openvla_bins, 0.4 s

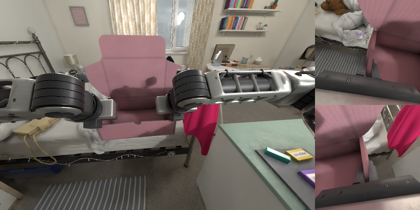R 43 27 403, -9 27 96, 99 -7 12, 9. L -180 44 375, -10 28 95, 99 -6 12, 9. Base. Head -8 32. Camera 460, 0 -85 -53

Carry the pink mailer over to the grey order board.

128 128 128 129 128 129 0 128 129 128 127 128 129 0 156 128 128 128 128
